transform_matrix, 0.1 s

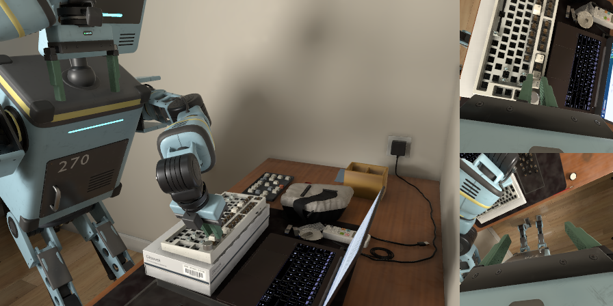R 400 -149 1216, 1 0 -100, 0 -100 0, 110. L 570 10 880, -5 50 -87, 98 18 5, 16. Base. Camera 1073 -561 1319, -59 75 -31, 79 61 -2
right matrix: 1.000 0.000 0.008 0.400 0.000 -1.000 0.002 -0.149 0.008 -0.002 -1.000 1.216; gripper: 0.110
left matrix: -0.179 0.983 -0.049 0.570 0.848 0.180 0.498 0.010 0.498 0.048 -0.866 0.880; gripper: 0.016
base: 0.000 0.000 0.000

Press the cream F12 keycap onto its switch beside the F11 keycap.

left matrix: -0.183 0.982 -0.042 0.571 0.847 0.179 0.501 0.010 0.499 0.056 -0.865 0.874; gripper: 0.014
